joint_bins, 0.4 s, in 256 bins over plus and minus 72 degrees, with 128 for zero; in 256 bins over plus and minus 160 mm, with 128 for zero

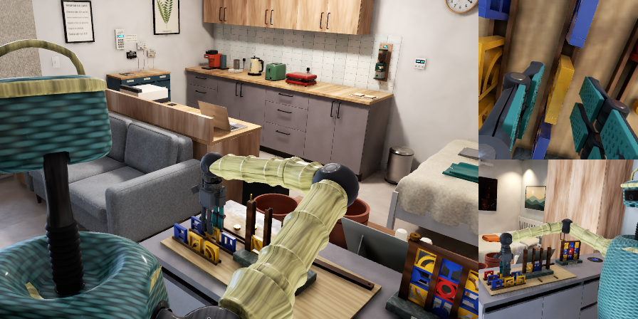R joints 106 28 69 88 105 78 1, 824 -65 78, 0 0 -100, 82 -57 0, 40. Torso joints 689. Base. Camera -429 -320 821, 93 12 -36, 15 -99 4

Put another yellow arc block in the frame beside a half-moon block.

128 128 128 128 128 128 128 0 128 128 128 128
